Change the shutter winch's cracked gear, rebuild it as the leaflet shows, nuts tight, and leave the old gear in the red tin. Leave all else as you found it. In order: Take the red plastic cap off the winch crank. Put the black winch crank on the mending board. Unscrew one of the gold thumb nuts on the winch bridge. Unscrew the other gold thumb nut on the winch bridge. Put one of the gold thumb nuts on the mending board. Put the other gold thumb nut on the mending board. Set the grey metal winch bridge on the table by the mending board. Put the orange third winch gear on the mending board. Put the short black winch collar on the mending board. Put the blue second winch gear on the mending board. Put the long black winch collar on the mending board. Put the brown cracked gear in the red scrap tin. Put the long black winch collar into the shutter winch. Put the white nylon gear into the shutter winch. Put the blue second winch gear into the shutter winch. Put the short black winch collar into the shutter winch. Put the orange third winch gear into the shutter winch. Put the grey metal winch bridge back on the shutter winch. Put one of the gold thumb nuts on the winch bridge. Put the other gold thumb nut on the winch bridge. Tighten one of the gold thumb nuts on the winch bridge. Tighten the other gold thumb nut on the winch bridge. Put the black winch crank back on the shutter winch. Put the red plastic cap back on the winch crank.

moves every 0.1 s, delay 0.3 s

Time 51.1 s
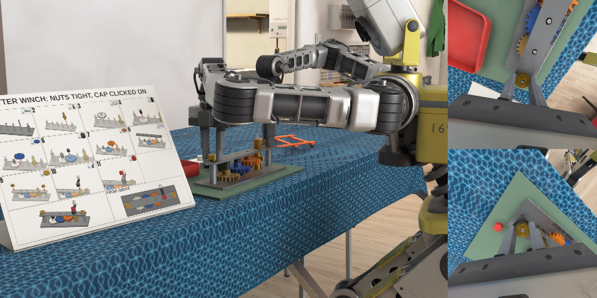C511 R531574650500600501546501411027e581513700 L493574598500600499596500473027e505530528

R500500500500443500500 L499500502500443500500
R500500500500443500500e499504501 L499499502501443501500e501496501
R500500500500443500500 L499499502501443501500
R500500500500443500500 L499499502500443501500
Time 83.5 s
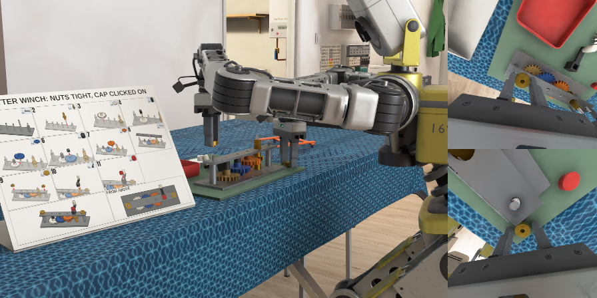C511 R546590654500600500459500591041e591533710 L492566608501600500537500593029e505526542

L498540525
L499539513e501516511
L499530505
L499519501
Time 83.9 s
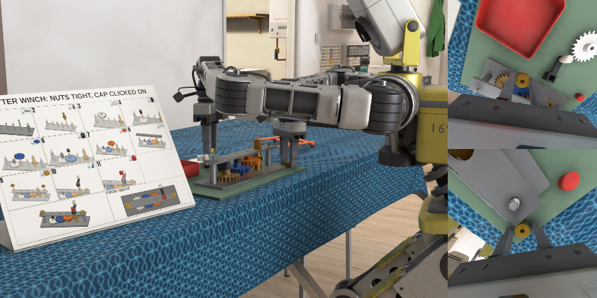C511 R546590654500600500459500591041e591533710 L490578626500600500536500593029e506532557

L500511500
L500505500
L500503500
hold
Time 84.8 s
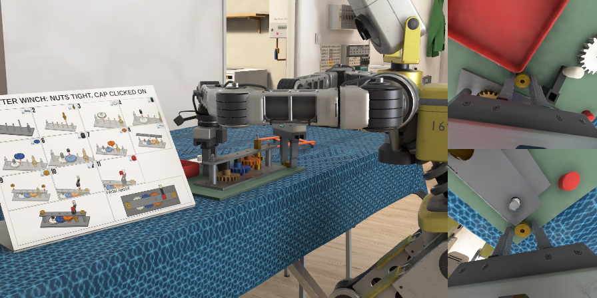C511 R546590654500600500459500591041e591533710 L489590628500600500536500593029e506537558

R500496500 L500496500
R500491500 L500491500
R499481500500509500500 L500481499
R498469498500524500500 L500471498
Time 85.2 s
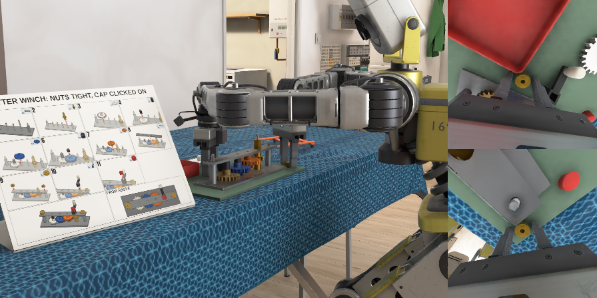C511 R546590654500600499459500591041e591533710 L490590628500600500536500593041e506537558

R494459494500539500509 L499462493
R488454489500549500500e486472489 L499457485
R481455483500554500500 L498456477
R474459477500555500500 L498460469
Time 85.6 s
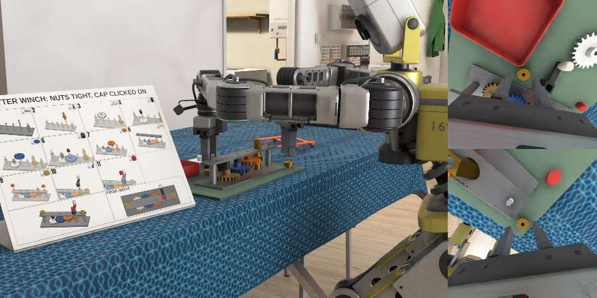C511 R544578653500600500490500600050e590527709 L489579627499600500536500593041e506531557

R468468472500556500500 L497466463e499480467
R464478468500556499500 L496471459e501477463
R462489466500556500500 L497476456e503482460
R460499465500556501500 L497481453e505486458
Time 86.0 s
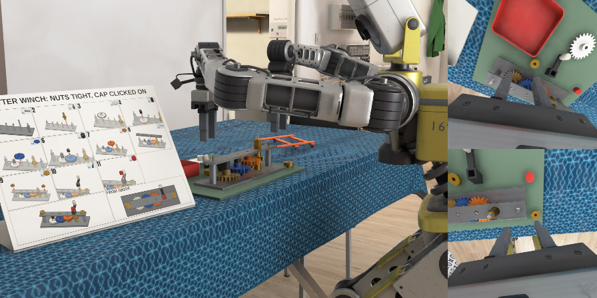C511 R534560644500600500565500576050e579515700 L489561614499600500536500593041e505523546

R463511467500556501500 L496486451e508488457
R469523472500556500500 L496489450e509493458
R478528481500552500500 L497492452
R488525491500545501500 L497495454
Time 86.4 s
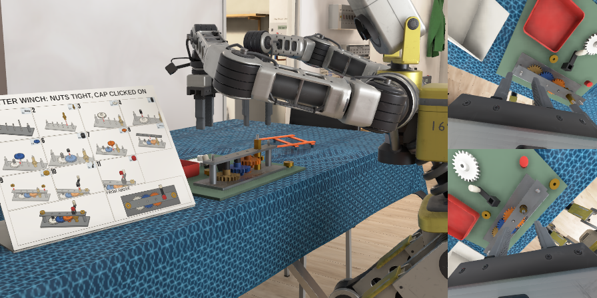C511 R518559629500600500600500504050e565509683 L487553594499600500536500593041e508516528

R496517498500532501500 L497499462
R499508500500515501500 L498501474
L499502485
hold
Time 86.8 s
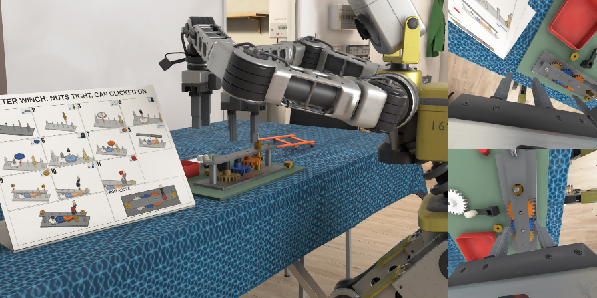C511 R512569624501600501582500443050e561511676 L486551575499600501536500593041e512518512

hold
hold
hold
R500509500
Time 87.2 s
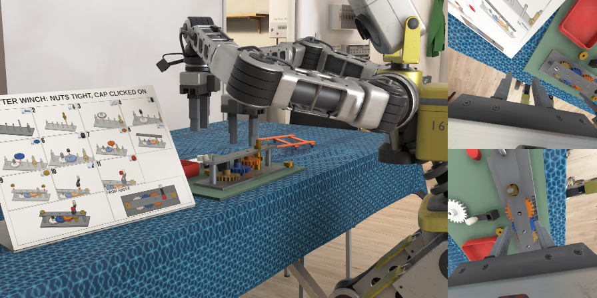C511 R512569624500600501580500440050e561511677 L486551571499600500536500593041e513519509

R500517501499500500500
R500517501
R500511500
R500506500
hold
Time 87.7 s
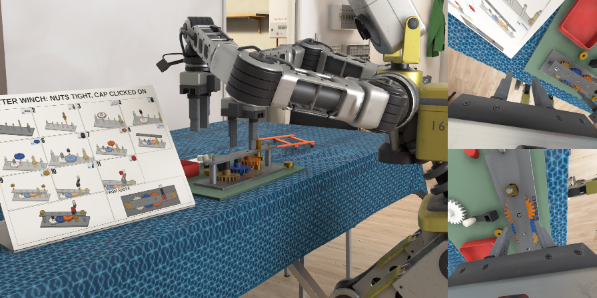C511 R512574624500600500580500440050e560514677 L486551571499600500536500593041e513519509

hold
R500500500500500500460
R500500500500500500460
R500500500500500500465
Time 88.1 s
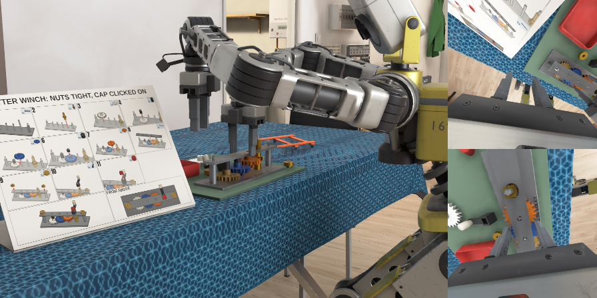C511 R512576624500600500580500440050e560515678 L486551572499600500536500593041e513519509

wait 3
R500494500
R500488500
R499478499e503487497
R500470500e504483496
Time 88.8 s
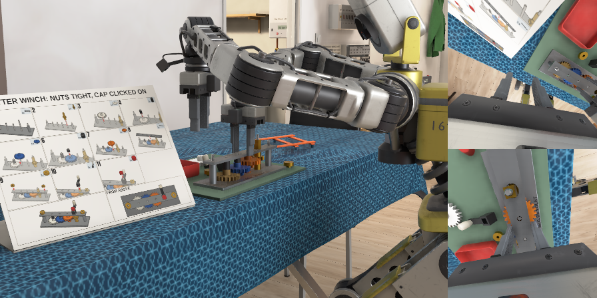C511 R512576624500600500580500440035e560515677 L486551572499600500536500593041e513519509

R500462500 L500500499
R501460503500498500500
R507468519500490500500
R514479538500482500500
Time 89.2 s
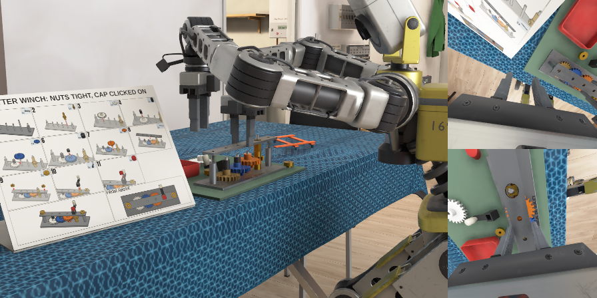C511 R512566624500600500580500440035e562509676 L486551571499600500536500593041e513519509

R518491551500474500500
R519499552500469500500
R520505551500468500500 L500500500
R519508551500468500500
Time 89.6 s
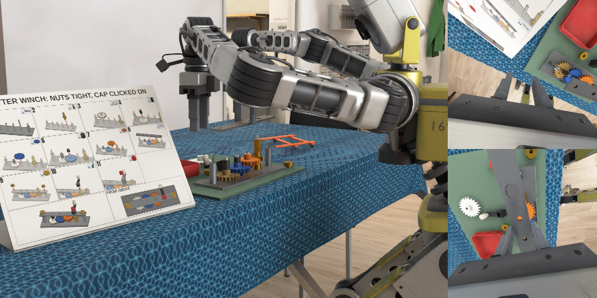C511 R515554635500600500590500457035e569507686 L486551571499600500536500593041e513519509

R519512550500467499500e532514530
R518517549500467499500e533515527
R517522546500467500500e532518524
R516527544501467500500e529520520
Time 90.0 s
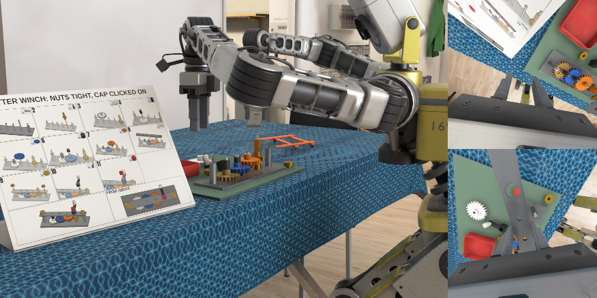C511 R523557657500600499600500503035e583513702 L486551571499600500536500593041e513519509

R514534538501467500500e525521516
R512541531500468500500e522522513
R508544521500471500500e514519508
R505543513500476500500
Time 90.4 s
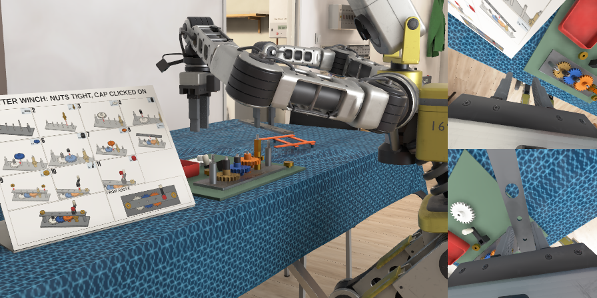C511 R530568677500600500586500550035e595522711 L486551571499600500536500593041e513519509

R502534505500486499500
R501524501
R499514499
R500507500
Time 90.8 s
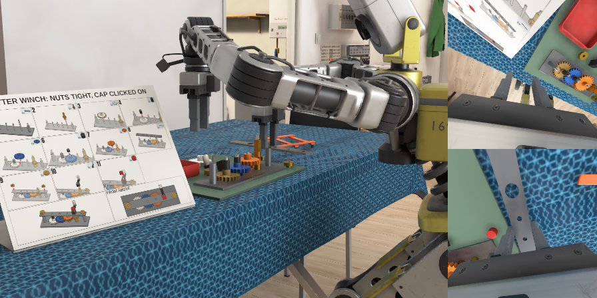C511 R534587685500600500560500580035e600529713 L486551571499600500536500593041e513519509

R500502500
hold
R500500499500500500500
hold
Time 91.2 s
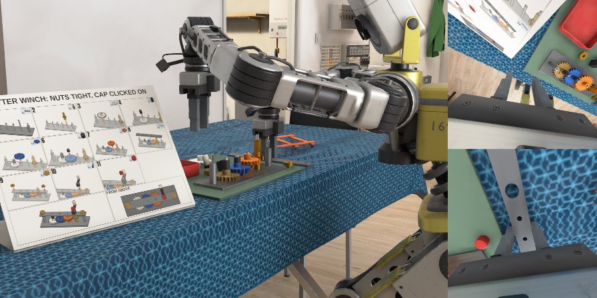C511 R533593685501600500559500580035e599531713 L486551571499600500536500593041e513519509

R500501500500500500515
hold
hold
hold
R501499500
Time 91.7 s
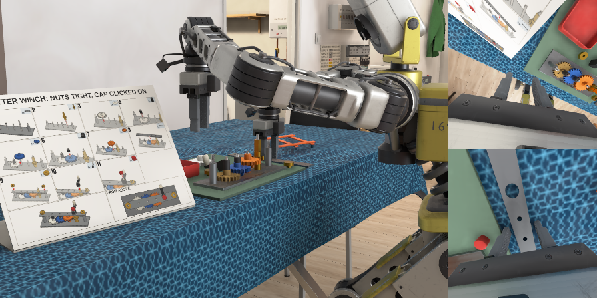C511 R533593685500600500559500580050e599531713 L486551571499600500536500593041e513519509

R501494500
R500487499
R499476498
R498466495500500500483
R495458487
R492456479
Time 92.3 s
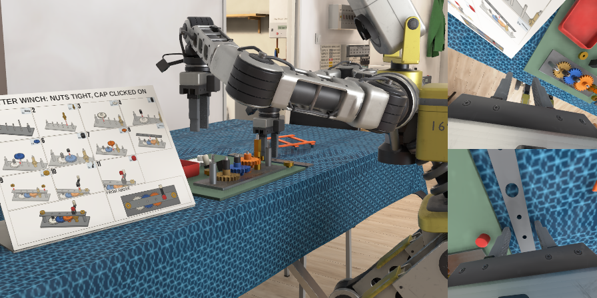C511 R534589685500600500560500580050e599529713 L486551571499600500536500593041e513519509

R490460470
R488466464e475479485
R486472459e471480481
R485478455e470484479
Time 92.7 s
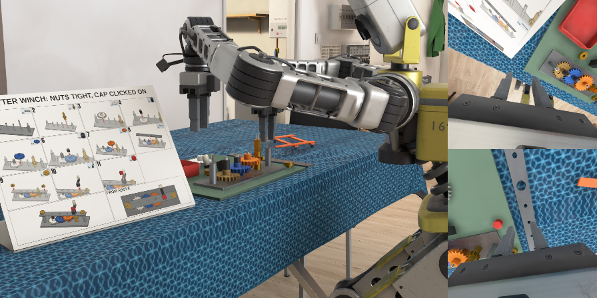C511 R531572678500600500560500580033e594522710 L486551571499600500536500593041e513519509

R484484453e469487476
R484489452e468489473
R484495451e469492471
R484500451e470496470
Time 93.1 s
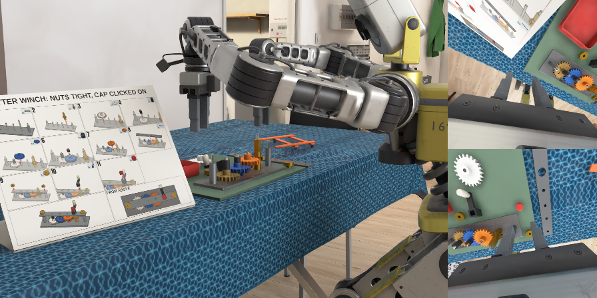C511 R525561660501600500560500580033e581515701 L486551571499600500536500593041e513519509

R484506454e473498470
R486512460
R491515473500499501500
R495514486
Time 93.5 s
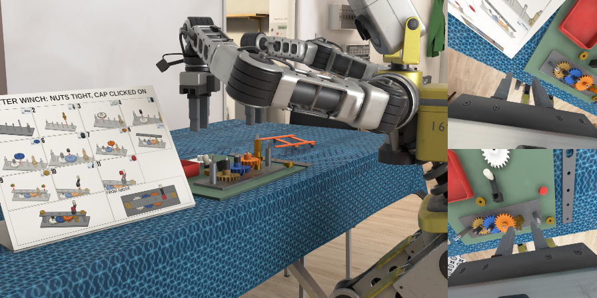C511 R519559639501600500560499580033e568512688 L486551571499600500536500593041e513519509

R498508495
R500503498499500500500
R500501500
hold
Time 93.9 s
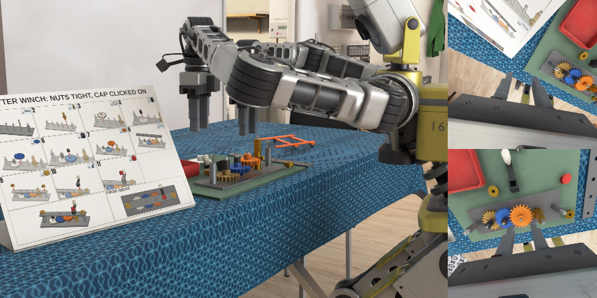C511 R515564629500600500559500581033e563514682 L486551571499600500536500593041e513519509

hold
hold
R500509500
R500519500
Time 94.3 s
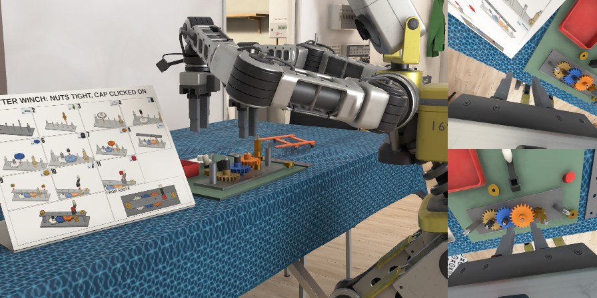C511 R515565629500600500559500581033e563515683 L486551571499600500536500593041e513519509

R500524500
R500523500
R500520500
R500518500
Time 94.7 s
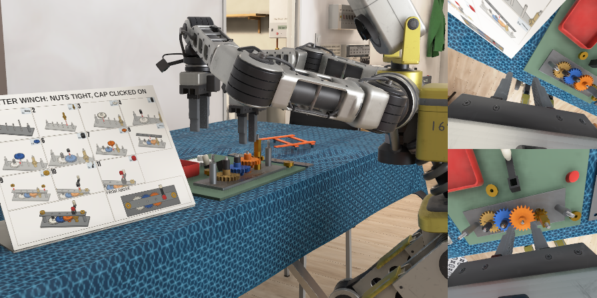C511 R515571629500600500559500581033e563518683 L486551571499600500536500593041e513519509

R500513500
R500508500
R500504500
hold
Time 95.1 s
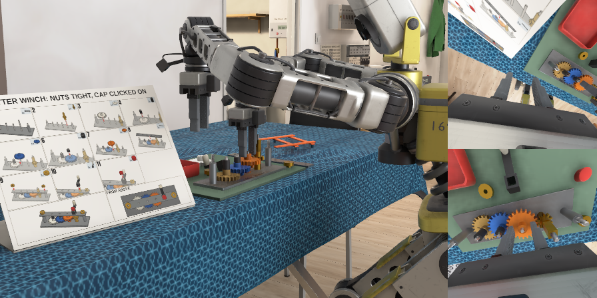C511 R515579629500600500559500581033e562521684 L486551571499600500536500593041e513519509

hold
R500499500500500500466
hold
hold
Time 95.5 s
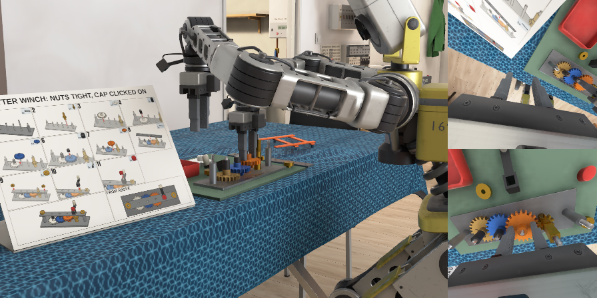C511 R515580629500600500559500581033e562522684 L486551571499600500536500593041e513519509

R500500500
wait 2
R500493500
R500486500 L501500502499500500491
R500476500 L504498509499501500500
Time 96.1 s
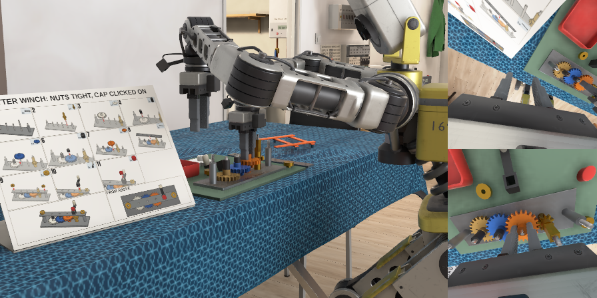C511 R515580629500600500559500581019e562522684 L486551571499600500536500593041e513519509

R500468500 L509497519500503500500
R500458500 L515498532500505500500e493492522
R500454503 L520501541500505500500e492491528
R498464520 L522504545500505500500e491493534
